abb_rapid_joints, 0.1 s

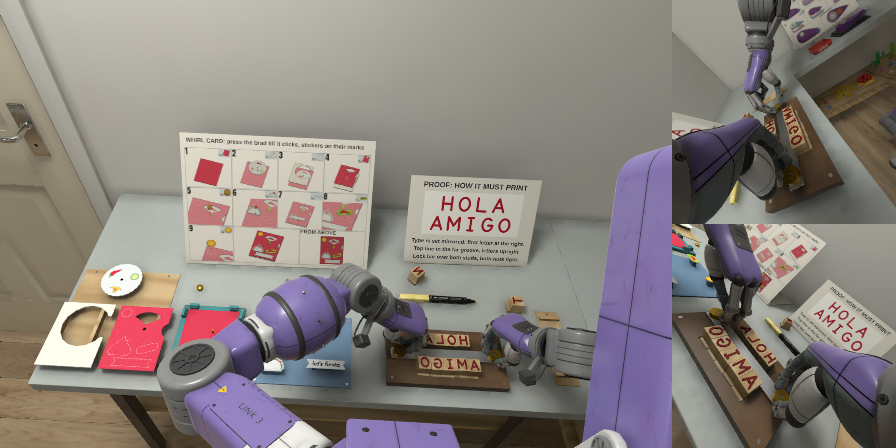R joints 83 48 -91 124 27 -64 67, 430 -78 43, 0 1 -100, 93 38 0, 16, tips 16 32 123, 25 62 125, 6 65 125, -10 43 56. L joints 76 52 -73 105 88 -53 -40, 436 110 45, 0 -1 -100, -15 99 -1, 0, tips 5 -49 116, 23 -64 125, 6 -63 124, -10 -41 61. Torso joints 458. Base. Camera -18 260 894, 67 -1 -74, 4 -100 5
T_ROB_R: MoveAbsJ [83.3,48.1,-91.2,124.2,26.6,-63.6,66.6], vmax, fine, tool0;
T_ROB_R: g_MoveTo 15.9;
T_ROB_R: Set_thumb [16.5,32.3,123.4];
T_ROB_R: Set_index [24.9,61.8,125.2];
T_ROB_R: Set_middle [6.0,64.6,125.3];
T_ROB_R: Set_ring [-10.1,43.0,55.8];
T_ROB_L: MoveAbsJ [75.9,51.9,-72.5,104.8,88.2,-52.6,-39.7], vmax, fine, tool0;
T_ROB_L: g_MoveTo 0.0;
T_ROB_L: Set_thumb [5.5,-49.1,116.3];
T_ROB_L: Set_index [23.3,-64.0,124.8];
T_ROB_L: Set_middle [6.0,-63.4,124.3];
T_ROB_L: Set_ring [-9.9,-41.0,61.0];
Set_torso [458.0];
Set_base [0.0,0.0,0.0];

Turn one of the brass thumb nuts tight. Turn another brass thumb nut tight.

T_ROB_R: MoveAbsJ [83.3,48.2,-91.2,124.3,26.6,-63.7,66.6], vmax, fine, tool0;
T_ROB_R: g_MoveTo 1.4;
T_ROB_R: Set_thumb [19.8,61.3,110.4];
T_ROB_R: Set_index [21.2,45.8,119.2];
T_ROB_R: Set_middle [5.4,46.0,116.6];
T_ROB_R: Set_ring [-10.1,43.0,55.7];
T_ROB_L: MoveAbsJ [75.1,53.2,-72.8,106.7,85.2,-51.1,-34.5], vmax, fine, tool0;
T_ROB_L: g_MoveTo 39.4;
T_ROB_L: Set_thumb [10.5,-15.1,124.3];
T_ROB_L: Set_index [23.3,-73.0,125.8];
T_ROB_L: Set_middle [5.9,-71.2,125.3];
T_ROB_L: Set_ring [-9.9,-40.0,66.0];
Set_base [-0.1,0.1,0.0];
